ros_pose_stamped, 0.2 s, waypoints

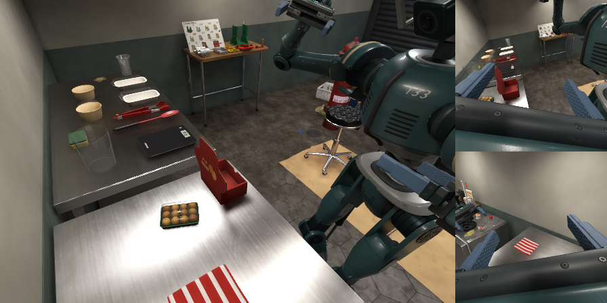R 345 -121 501, 60 80 -7, 78 -56 30, 110. L 304 258 346, 16 -98 -7, -92 -13 -37, 110. Base. Camera 648 499 606, -15 -79 -60, -98 19 0
right_pose: {position: {x: 0.3448, y: -0.1206, z: 0.5011}, orientation: {x: -0.598, y: -0.422, z: -0.649, w: 0.209}}
right_gripper: {position: 0.1100}
left_pose: {position: {x: 0.3043, y: 0.2576, z: 0.3459}, orientation: {x: 0.458, y: -0.570, z: 0.595, w: 0.334}}
left_gripper: {position: 0.1100}
base: {forward: 0.0000, left: 0.0000, turn_left: 0.000}

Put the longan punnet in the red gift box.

right_pose: {position: {x: 0.3452, y: -0.1209, z: 0.5011}, orientation: {x: -0.598, y: -0.421, z: -0.649, w: 0.209}}
left_pose: {position: {x: 0.3046, y: 0.2573, z: 0.3463}, orientation: {x: 0.458, y: -0.570, z: 0.595, w: 0.334}}
base: {forward: 0.0013, left: -0.0146, turn_left: 0.014}
